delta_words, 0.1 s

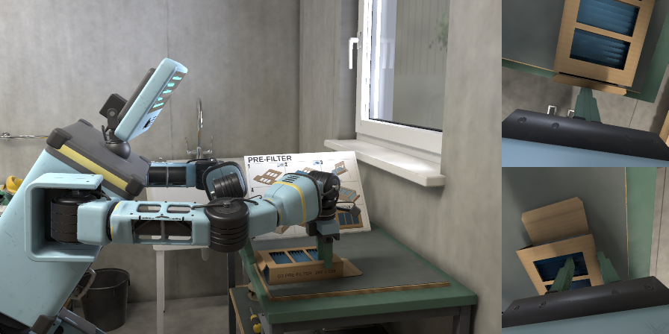R 192 469 1209, 5 100 6, 20 5 -98, 43. L -4 471 1224, 28 96 5, 20 0 -98, 0. Base. Camera 1294, 0 17 98, 100 1 0

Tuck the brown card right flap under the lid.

R left 1 down 20 tipnear 2 ccw 1 close 6 L right 7 down 5 away 1 tipright 3 B500500500
